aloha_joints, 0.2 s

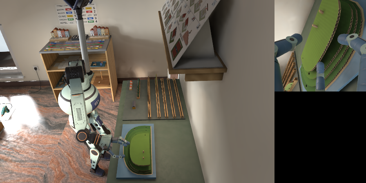R joints 58 61 84 96 63 37, 514 -445 940, 91 18 -38, -37 -6 -93, 74, tips 0 -45 147, 38 22 147, -39 23 146. Torso joints 320. Base. Camera 879 -1192 1909, -27 77 -57, 95 30 -6
[1.019, 1.062, 1.466, 1.679, 1.106, 0.640, 0.52, 0.000, -0.045, 0.147, 0.038, 0.022, 0.147, -0.039, 0.023, 0.146, 0.320, 0.000, 0.000, 0.000]

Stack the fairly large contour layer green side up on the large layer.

[0.997, 1.014, 1.411, 1.542, 1.040, 0.796, 0.52, 0.000, -0.045, 0.146, 0.039, 0.023, 0.146, -0.039, 0.023, 0.146, 0.320, 0.000, 0.000, 0.000]
